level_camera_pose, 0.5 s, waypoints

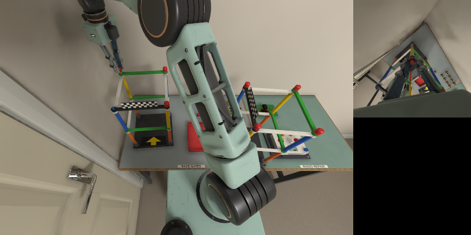R -252 398 517, 0 100 0, 38 0 92, 18. Base. Head 0 57. Camera 807, 0 84 54, 100 0 0
R437599379500600500538500592018 B500500500 E500500

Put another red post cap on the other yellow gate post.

R437602379500600500538500592013 E500499
